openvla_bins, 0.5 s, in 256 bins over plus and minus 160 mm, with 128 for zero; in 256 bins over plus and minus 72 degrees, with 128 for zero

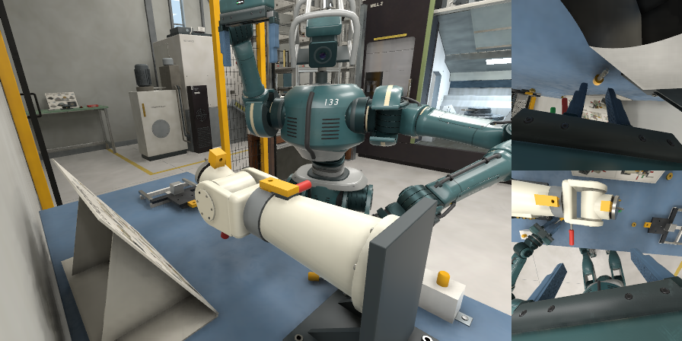R -15 -249 602, 4 95 31, -86 -12 49, 110. L 162 196 573, -74 62 24, -11 24 -96, 32. Base. Camera 417, -4 -95 -32

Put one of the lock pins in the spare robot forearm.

128 128 128 128 128 128 255 124 131 129 129 129 128 74 128 128 128
